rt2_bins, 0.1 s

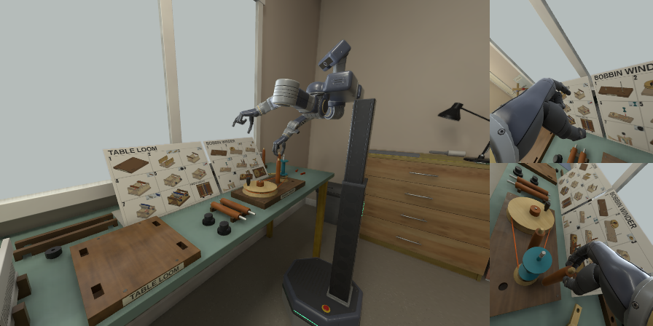R 382 -10 216, -1 3 -100, 56 83 2, 19, tips 15 30 124, 23 64 125, 6 63 125, -10 43 56, -22 42 51. L 461 340 412, 39 13 -91, -76 -51 -40, 57, tips 15 2 124, 15 -96 125, 6 -44 74, -10 -40 66, -22 -39 60. Base. Camera -215 1183 438, 60 -77 -21, -79 -61 0

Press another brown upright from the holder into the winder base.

0 128 128 127 128 128 128 244 128 128 128 128 128 128 128 128 128 128 128 128 128 128 128 128 128 128 128 128 128 104 128 128 128 128 128 128 128 128 128 128 128 128 128 128 128 128 128 128
